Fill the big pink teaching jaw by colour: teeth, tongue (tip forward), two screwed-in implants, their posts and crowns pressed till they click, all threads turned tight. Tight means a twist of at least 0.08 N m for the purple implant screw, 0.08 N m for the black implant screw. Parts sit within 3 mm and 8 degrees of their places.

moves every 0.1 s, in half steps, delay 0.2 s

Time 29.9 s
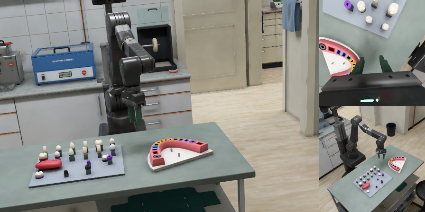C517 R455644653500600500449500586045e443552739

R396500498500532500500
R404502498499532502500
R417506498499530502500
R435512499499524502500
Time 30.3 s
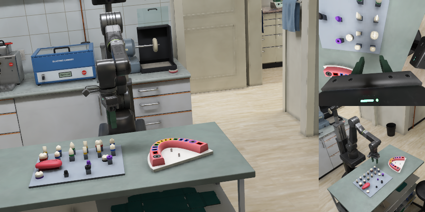C517 R432645652500600500472500596045e436551738

R454516501499518502500
R475516501500510500500
R487514500500504500500
R496508501
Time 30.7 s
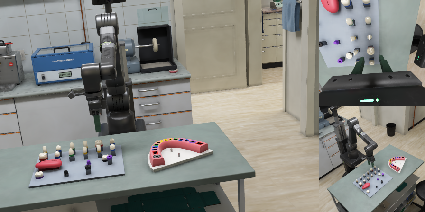C517 R422648652500600500486500599045e433552736

R499502502
hold
hold
hold
hold
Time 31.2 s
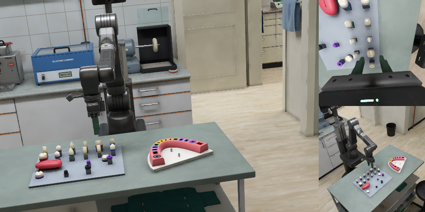C517 R421649652500600500486500599045e433552735

R501496504
hold
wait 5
R500512500
R501528498
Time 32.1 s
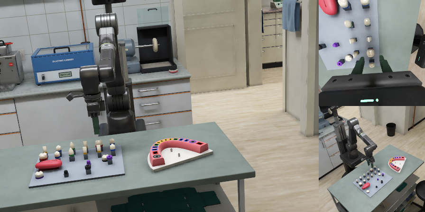C517 R421649652500600500486500599045e433552736

R501538496
R501540496
R500540500
R499536502
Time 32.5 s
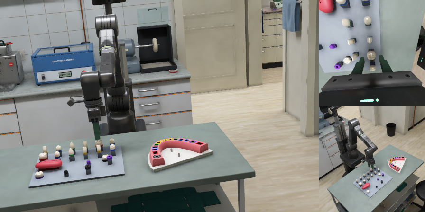C517 R421657651500600500486500599045e433554731

R499528502
R501518502500498500460
R501508502500498500460
R499500502498500499460
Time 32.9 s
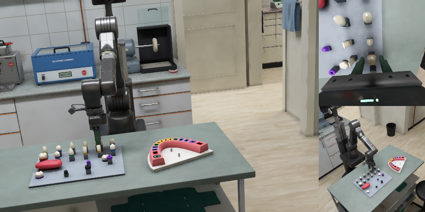C517 R421663651500600500486500599045e433556728

R499498502
R499498502500500500461
hold
R501496502
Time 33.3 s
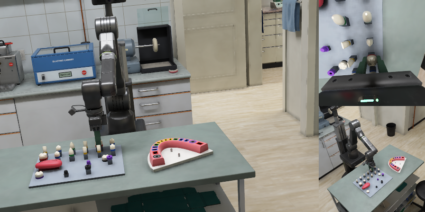C517 R421664651500600500486500599028e433556728

R501482502
R499462502
R499442502500496500500
R502432501500488500500
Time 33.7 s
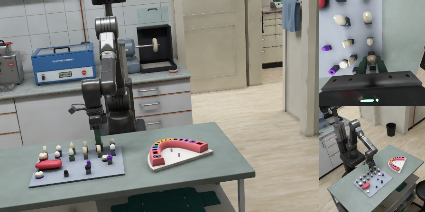C517 R421660651500600500486500599028e433555730

R517440491500470500500
R535458479500454500500
R561478464500446500500
R581490453500440500500
